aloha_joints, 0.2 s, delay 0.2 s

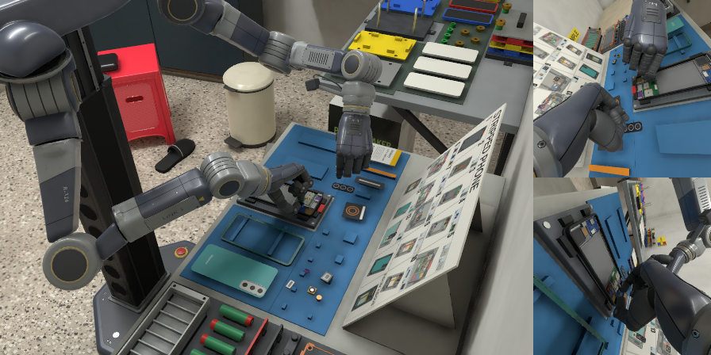R joints 46 40 -88 103 50 -47 -57, 477 12 35, 59 13 -80, -7 99 10, 2, tips 17 34 106, 18 57 108, 7 43 68, -10 41 61, -21 40 55. L joints 40 52 -62 78 78 -79 -45, 519 122 49, -7 -8 -99, -34 94 -5, 0, tips 21 -44 80, 17 -48 124, 6 -43 74, -10 -40 66, -22 -39 60. Torso joints 586. Base. Camera 798 -706 834, -36 64 -67, 89 46 -5
[0.706, 0.915, -1.084, 1.369, 1.362, -1.380, -0.781, 0.00, 0.021, -0.044, 0.080, 0.017, -0.048, 0.124, 0.006, -0.043, 0.074, -0.010, -0.040, 0.066, -0.022, -0.039, 0.060, 0.796, 0.701, -1.528, 1.797, 0.867, -0.821, -0.989, 0.02, 0.017, 0.034, 0.106, 0.018, 0.057, 0.108, 0.007, 0.043, 0.068, -0.010, 0.041, 0.061, -0.021, 0.040, 0.055, 0.586, 0.000, 0.000, 0.000]

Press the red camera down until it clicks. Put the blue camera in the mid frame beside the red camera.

[0.708, 0.914, -1.084, 1.371, 1.362, -1.381, -0.780, 0.00, 0.021, -0.044, 0.080, 0.017, -0.049, 0.125, 0.006, -0.043, 0.074, -0.010, -0.040, 0.066, -0.022, -0.039, 0.060, 0.780, 0.697, -1.530, 1.768, 0.869, -0.803, -1.002, 0.00, 0.018, 0.036, 0.105, 0.018, 0.055, 0.107, 0.007, 0.043, 0.069, -0.010, 0.041, 0.061, -0.021, 0.040, 0.055, 0.586, 0.000, 0.000, 0.000]
